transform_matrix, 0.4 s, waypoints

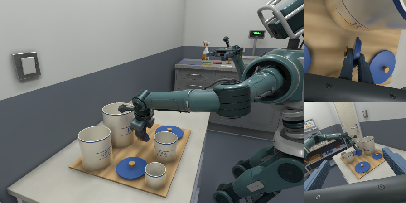R 401 -84 375, 11 99 -7, 99 -12 -6, 110. L 424 511 93, 35 -31 -88, 21 -89 40, 11. Base. Camera -101 1012 505, 64 -69 -35, -73 -68 0
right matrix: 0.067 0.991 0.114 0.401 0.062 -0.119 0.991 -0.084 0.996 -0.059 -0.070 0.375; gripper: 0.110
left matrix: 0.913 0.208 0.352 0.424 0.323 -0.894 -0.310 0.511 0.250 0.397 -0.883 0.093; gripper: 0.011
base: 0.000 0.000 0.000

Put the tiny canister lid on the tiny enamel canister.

right matrix: 0.067 0.991 0.115 0.401 0.062 -0.119 0.991 -0.084 0.996 -0.059 -0.070 0.375
left matrix: 0.951 0.087 0.295 0.426 0.126 -0.985 -0.117 0.503 0.281 0.149 -0.948 0.098; gripper: 0.000
